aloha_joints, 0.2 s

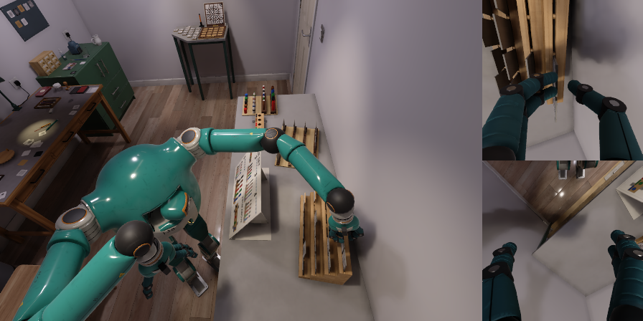R joints 104 57 -50 112 115 -110 -5, 352 -119 367, 0 0 -100, 0 100 0, 126, tips 0 -75 146, 12 74 147, -12 74 147. L joints 102 57 -89 56 -87 76 53, 659 357 226, 25 15 -96, 81 51 29, 14, tips 0 16 145, 12 -15 146, -12 -15 146. Torso joints 478. Base. Camera 664 -84 1041, -49 43 -76, 73 68 -8
[1.777, 0.992, -1.562, 0.980, -1.515, 1.334, 0.931, 0.11, 0.000, 0.016, 0.145, 0.012, -0.015, 0.146, -0.012, -0.015, 0.146, 1.821, 0.995, -0.880, 1.955, 2.010, -1.923, -0.081, 1.00, 0.000, -0.075, 0.146, 0.012, 0.074, 0.147, -0.012, 0.074, 0.147, 0.478, 0.000, 0.000, 0.000]

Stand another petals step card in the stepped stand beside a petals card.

[1.805, 1.078, -1.553, 1.061, -1.509, 1.370, 0.930, 0.11, 0.000, 0.016, 0.145, 0.012, -0.015, 0.146, -0.012, -0.015, 0.146, 1.821, 0.993, -0.880, 1.955, 2.010, -1.922, -0.079, 1.00, 0.000, -0.075, 0.146, 0.012, 0.074, 0.147, -0.012, 0.074, 0.147, 0.478, 0.000, 0.000, 0.000]
